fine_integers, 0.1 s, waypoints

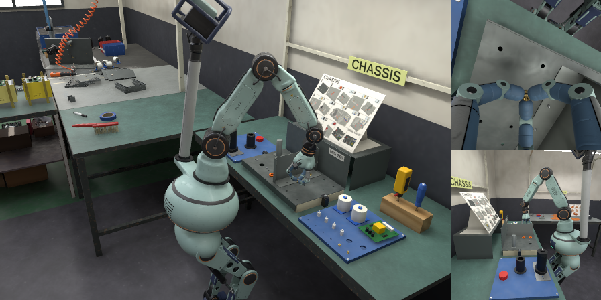R 292 -169 86, -15 11 -98, 9 99 10, 7, tips 0 -11 132, 10 6 132, -10 6 132. Base. Camera -631 -1295 961, 40 80 -45, 90 -44 0
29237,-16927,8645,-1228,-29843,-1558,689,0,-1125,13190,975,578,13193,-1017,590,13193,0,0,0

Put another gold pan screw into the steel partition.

30439,-10441,8164,-1254,-29931,-1610,0,0,-968,13097,616,376,13005,-650,393,13008,-1,-5,0
